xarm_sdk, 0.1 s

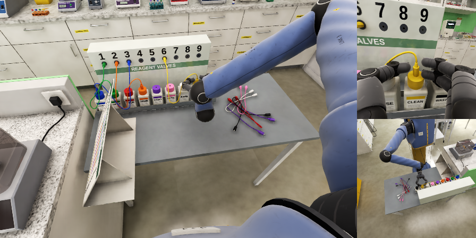R 812 -301 959, 97 -20 -10, -20 -98 1, 22, tips 0 -24 159, 15 20 160, -15 22 160. Base. Camera 132 -25 1508, 62 -16 -77, -25 -97 0
arm.set_servo_cartesian([811.7, -300.8, 959.3, 172.0, -84.1, -3.9])
arm.set_gripper_position(125)
arm.move_thumb(0.0, -24.2, 159.5)
arm.move_index(15.2, 19.6, 159.5)
arm.move_middle(-15.2, 21.9, 159.6)
base.move(0.0, 0.0, 0.0)

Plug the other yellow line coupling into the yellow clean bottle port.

arm.set_servo_cartesian([810.8, -300.9, 959.5, 171.6, -84.2, -3.4])
arm.set_gripper_position(156)
arm.move_thumb(0.0, -25.3, 158.4)
arm.move_index(15.2, 24.1, 159.6)
arm.move_middle(-15.2, 25.3, 160.2)
base.move(-0.1, 0.0, 0.0)
